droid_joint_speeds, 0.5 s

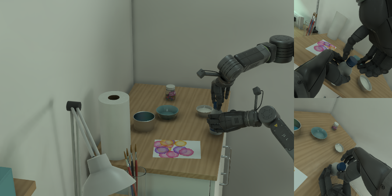R joints 93 -9 -89 49 59 -114 123, 569 -6 128, 0 0 -100, 30 -96 0, 38, tips 15 20 124, 21 73 125, 4 73 125, -12 74 122, -28 76 109. L joints 28 13 -43 104 -18 -54 120, 571 -1 76, 60 -71 -37, -77 -64 -3, 42, tips 16 -13 124, 20 -69 125, 4 -71 125, -12 -69 121, -28 -65 109. Torso joints 297. Camera 462 1699 972, 20 -88 -44, -98 -22 -1

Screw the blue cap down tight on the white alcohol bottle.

[0.10, 0.66, -0.11, 1.11, -0.08, 0.87, -1.14, 0.60, 0.000, 0.000, 0.000, 0.000, 0.000, 0.000, 0.000, 0.002, 0.000, 0.000, 0.000, 0.000, 0.000, 0.000, 0.000, 0.02, 0.00, 0.00, 0.02, 0.02, -0.03, -0.01, 0.71, 0.000, 0.000, 0.000, 0.000, 0.000, 0.000, 0.000, 0.000, 0.000, 0.000, 0.000, 0.000, 0.000, 0.000, 0.000, -0.009]
